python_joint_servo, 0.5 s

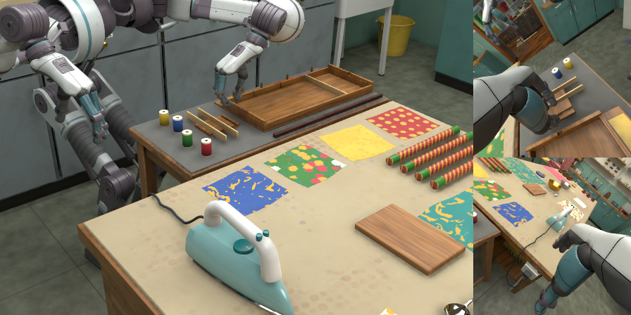R joints 29 82 39 112 83 -86 17, 603 -574 188, 0 0 -100, 100 0 0, 119, tips 21 -14 152, 30 130 154, 6 130 155. L joints 118 30 -69 103 107 -78 -34, 650 -63 81, 0 1 -100, 27 96 0, 20, tips 21 -37 153, 30 -79 154, 5 -78 155. Torso joints 274. Base. Camera 1597 -1317 808, -51 69 -51, 80 60 0
right.servo_j([0.501, 1.439, 0.677, 1.950, 1.442, -1.507, 0.295])
right.gripper.move(0.119)
right.move_thumb(0.021, -0.014, 0.152)
right.move_index(0.030, 0.130, 0.154)
right.move_middle(0.006, 0.130, 0.155)
left.servo_j([2.052, 0.531, -1.196, 1.793, 1.868, -1.357, -0.598])
left.gripper.move(0.020)
left.move_thumb(0.021, -0.037, 0.153)
left.move_index(0.030, -0.079, 0.154)
left.move_middle(0.005, -0.078, 0.155)
torso.move(0.274)
base.move(0.000, 0.000, 0.000)

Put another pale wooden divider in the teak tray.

right.servo_j([0.502, 1.438, 0.677, 1.950, 1.442, -1.507, 0.295])
left.servo_j([2.027, 0.454, -1.237, 1.801, 1.796, -1.291, -0.539])
left.move_middle(0.005, -0.078, 0.154)
